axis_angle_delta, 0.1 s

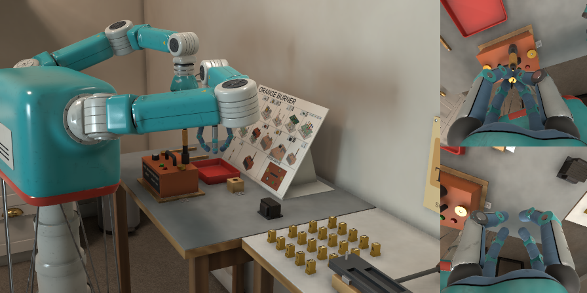R 391 -235 176, 1 0 -100, -57 -82 0, 25, tips 0 -19 123, 19 0 123, 0 20 123, -20 0 123. L 391 -79 235, 0 0 -100, 26 -97 0, 5, tips 0 8 122, 10 0 123, 0 -11 123, -9 0 122. Base. Camera -453 -1443 638, 55 78 -30, 81 -58 0

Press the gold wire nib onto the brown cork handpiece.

right position: 0.0 0.0 0.0; gripper: 2.6; thumb: 0.0 0.0 0.1; index: 0.0 0.0 0.0; middle: 0.0 0.0 0.0; ring: 0.0 0.0 0.0
left position: 0.0 0.1 0.0; rotation: -0.84 -0.54 0.04 0.1; gripper: 0.0; thumb: 0.0 -1.7 -1.1; index: -2.7 -0.1 -2.0; middle: 0.1 2.9 -2.1; ring: 2.4 -0.1 -1.7
base: 0.0 0.0 0.0
